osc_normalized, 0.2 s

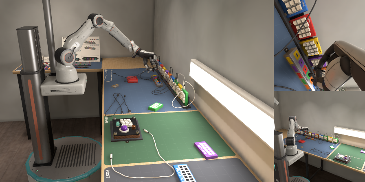R 752 236 99, 23 -58 -78, 97 12 20, 0, tips 24 52 156, 27 75 156, 10 64 89, -14 61 79, -31 59 72. Base. Camera 352 -1754 659, 12 93 -35, 99 -12 1

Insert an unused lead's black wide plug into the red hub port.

[0.019, -0.037, -0.015, -0.216, 0.013, -0.054, 1.00, 0.000, 0.000, 0.000, 0.000, 0.000, 0.000, 0.000, 0.000, 0.000, 0.000, 0.000, 0.000, 0.000, 0.000, 0.000, 0.000, 0.000, 0.000]
